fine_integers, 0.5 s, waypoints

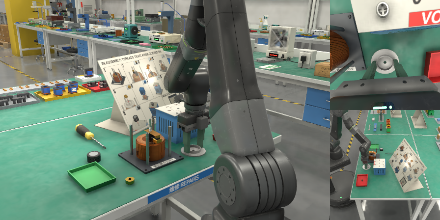R 241 -386 19, 0 0 -100, -58 -81 0, 49. Base. Camera 86 553 469, 25 -91 -32, -96 -26 1
24051,-38560,1904,-29923,9567,-39,4886,0,0,0

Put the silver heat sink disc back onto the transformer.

25808,-37433,14358,-29938,9568,-56,3905,8,-7,1
